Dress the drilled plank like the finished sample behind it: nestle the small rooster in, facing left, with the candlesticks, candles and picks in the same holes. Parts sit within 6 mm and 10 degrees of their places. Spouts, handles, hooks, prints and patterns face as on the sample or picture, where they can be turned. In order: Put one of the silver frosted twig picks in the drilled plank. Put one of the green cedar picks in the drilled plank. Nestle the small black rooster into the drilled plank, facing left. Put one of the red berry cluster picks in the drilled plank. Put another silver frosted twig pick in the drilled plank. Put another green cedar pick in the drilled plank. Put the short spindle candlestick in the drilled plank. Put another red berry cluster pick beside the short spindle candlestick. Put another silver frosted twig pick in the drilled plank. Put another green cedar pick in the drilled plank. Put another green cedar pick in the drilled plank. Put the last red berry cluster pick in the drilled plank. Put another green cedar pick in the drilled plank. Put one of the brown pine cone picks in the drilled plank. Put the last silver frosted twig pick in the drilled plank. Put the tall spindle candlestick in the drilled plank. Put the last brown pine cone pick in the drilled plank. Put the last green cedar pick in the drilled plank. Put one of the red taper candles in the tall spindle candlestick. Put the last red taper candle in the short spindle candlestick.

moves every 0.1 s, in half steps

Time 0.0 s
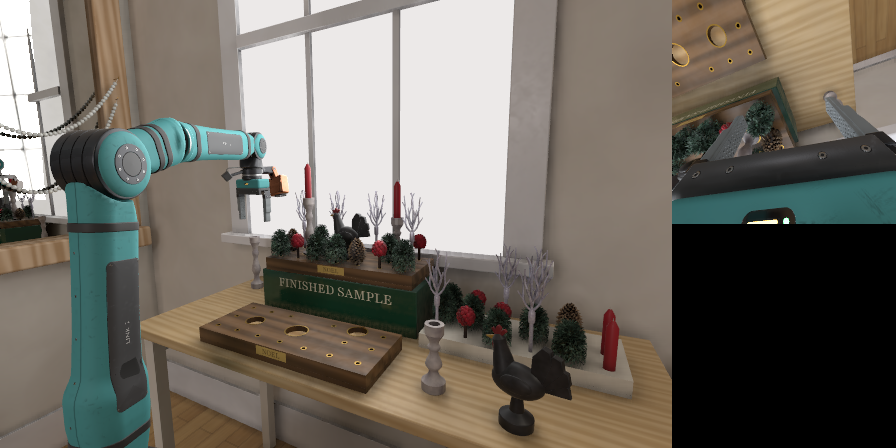C509 R432540542500600500420500561110

R500498498500500500460
R499502492500502500460
R498506484500504502460
R499508462498510502460
R500504436497518504466
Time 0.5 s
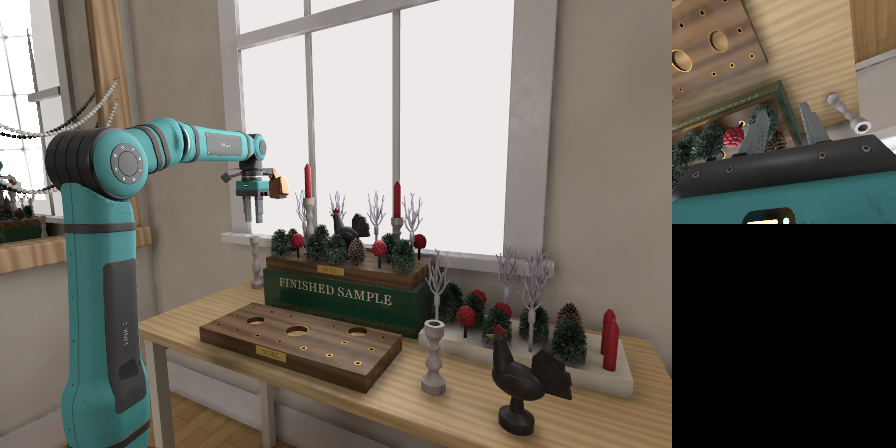C509 R431542539499600499423500564033

R508496408495528505500
R519484387495536505500
R536478382496542503500
R550474383498544502500
R563472391498544502500
